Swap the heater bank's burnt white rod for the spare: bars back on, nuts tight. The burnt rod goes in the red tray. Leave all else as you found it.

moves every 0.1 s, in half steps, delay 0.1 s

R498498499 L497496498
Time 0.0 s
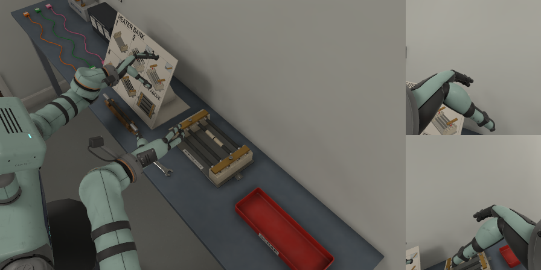C550 R474653379501537593598482506080t513490603i518589604m503590605e468667270 L460672457588547505483540410081t513510603i518411604m503410605e391714479

R497494498 L497492498
R494484498e499494502 L495484496e501494496
R494472498501500498500e497482500 L494472498501500498500e497486490
R492462497e493472500 L492462497e492478487
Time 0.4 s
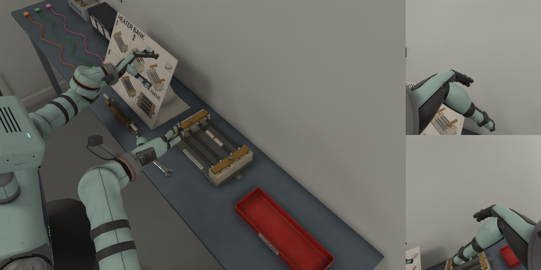C550 R474650379501537593598482506080t513490603i518589604m503590605e467664270 L460668457588547505484540410081t513510603i518411604m503410605e391711478

R492458497e493466500 L494456495e494470485
R497452498e492462501 L495450496e497466483
R500444497e492460501 L497444498e504466481
R498450499e492460501 L500450500e500468483
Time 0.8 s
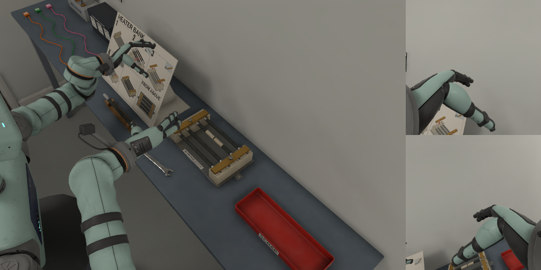C550 R473639378501537593598482506080t513490603i518589604m503590605e465655270 L459657457588547505484540410081t513510603i518411604m503410605e391703474

R498460499e491462498 L500458500e492470487
R498456499e491462498 L498458499e494470485
R498454499e492460501 L497454498e496468485
R498456499e492460501 L497456498e496468485
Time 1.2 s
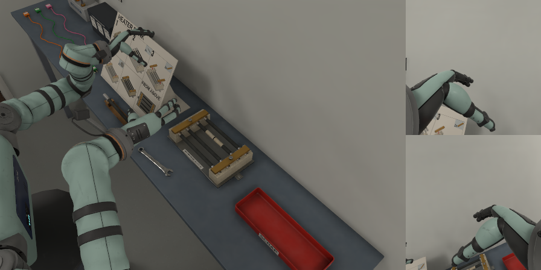C550 R473629379501537593598482506080t513490603i518589604m503590605e463646269 L459648457588547505483540410081t513510603i518411604m503410605e390696471

R498460499e493464500 L498460499e495470486
R500460500e493464500 L498458499e496470485
R500458500e493462500 L498456499e499470484
R498458499e493462500 L498460499e498470486
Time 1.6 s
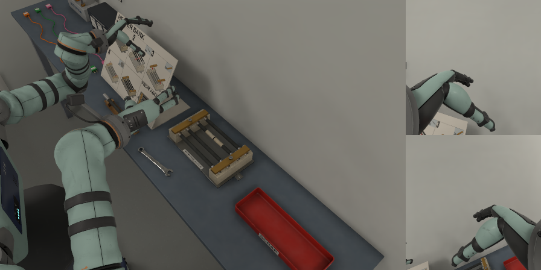C550 R473622379501537593598482506080t513490603i518589604m503590605e461640269 L459640457588547505484540410081t513510603i518411604m503410605e389691468

R498464499e494466501 L498464499e498474486
R498462499e496466502 L498460499e500474483
R498456499e496462502 L498456499e503470482
R498456499e494462501 L498458499e503470482
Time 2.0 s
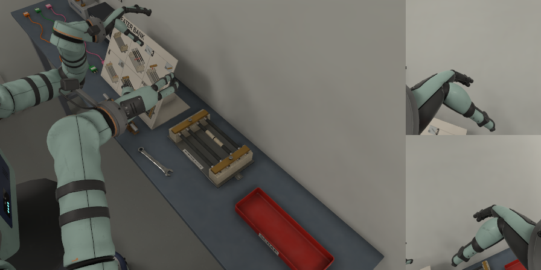C550 R473612379501537593598482506080t513490603i518589604m503590605e459629269 L460630457588547505483540410081t513510603i518411604m503410605e390682464

R498460499e496464502 L498462499e503474482
R500462500e496464502 L498462499e504474481
R500462500e496466502 L500462500e505474479
R498464499e499466502 L500462500e507476478
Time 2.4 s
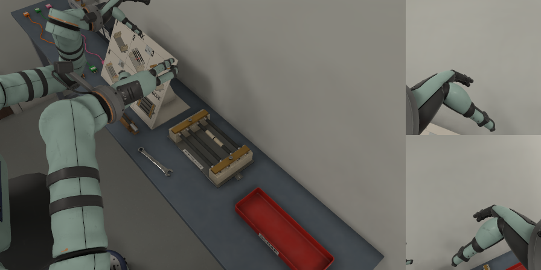C550 R474604379501537593598482506080t513490603i518589604m503590605e458621269 L460622457588547505483540410081t513510603i518411604m503410605e391676459

R498462499e499466502 L498462499e510478473
R498464499e499466502 L498466499e511482468
R500474500e500472500 L498474499e507488468
R500484500499500502500 L498482499e512498467
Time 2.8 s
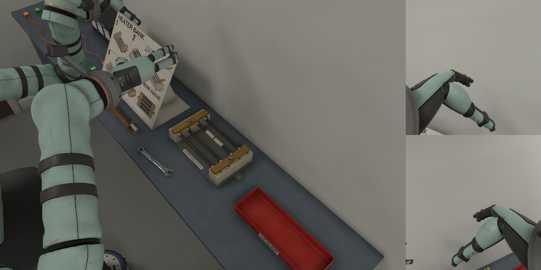C550 R474597379501537593598482506080t513490603i518589604m503590605e458613269 L460615457588547505483540410081t513510603i518411604m503410605e393672453

L498494499e515506469
hold
R497496500 L498496499500500500500
L497494500
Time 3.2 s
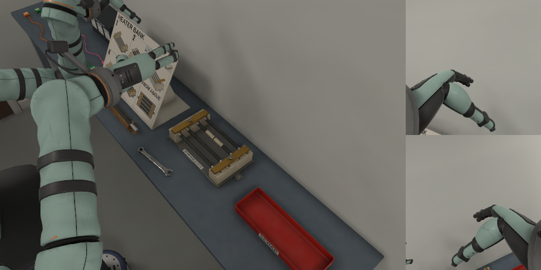C550 R474597379501537593598483506080t513490603i518589604m503590605e458613269 L460615457588547505483540410081t513510603i518411604m503410605e395674449

hold
hold
R493500500500498503500
R488514506502494511500
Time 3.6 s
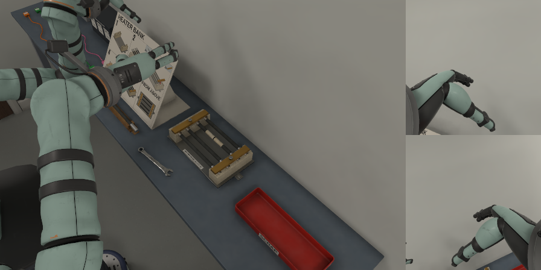C550 R474597379500537593598484506080t513490603i518589604m503590605e458613269 L460615457588547505483540410081t513510603i518411604m503410605e395673449

R482530514503488520500
R474542518505482531500
R463552523505476544500e512538504
R452560524508470553500e512548507
